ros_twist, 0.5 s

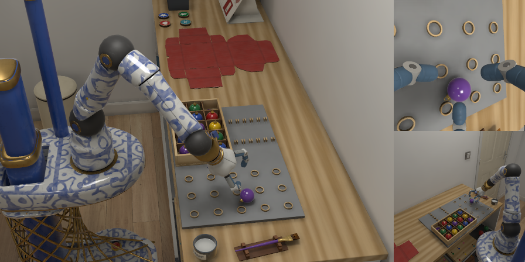R 511 -195 100, 51 30 -81, 77 -57 27, 55, tips 0 -36 137, 31 18 137, -31 18 137. Base. Camera 254 -1313 1191, 9 77 -63, 99 -12 0

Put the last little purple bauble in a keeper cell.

twist: {linear: {x: 0.019, y: -0.083, z: -0.071}, angular: {x: 0.01, y: -0.20, z: 0.12}}
gripper: {position: 0.055}
thumb: {thumb_x: 0.000, thumb_y: 0.000, thumb_z: 0.000}
index: {index_x: 0.000, index_y: 0.000, index_z: 0.000}
middle: {middle_x: 0.000, middle_y: 0.000, middle_z: 0.000}
cmd_vel: {linear: {x: 0.000, y: 0.000}, angular: {z: 0.000}}
